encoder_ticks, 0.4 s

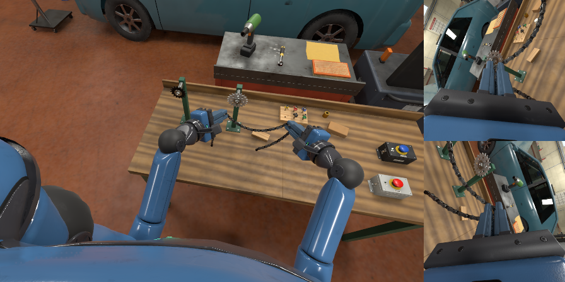R joints 8 -5 130 40 -66 79, 545 -145 380, 80 49 -34, 47 -17 87, 8. L joints -5 -7 130 28 -56 93, 542 87 379, 83 -46 -31, -46 -26 -85, 8. Torso joints 845. Base. Camera 98 16 917, 52 12 -85, 23 -97 0
2135,1993,3524,2507,1297,2941,8,1987,1966,3531,2361,1413,3104,8,845,0,0,2048

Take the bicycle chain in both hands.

2098,1935,3516,2573,1467,2743,0,2061,1922,3515,2541,1515,2788,0,845,0,0,2048
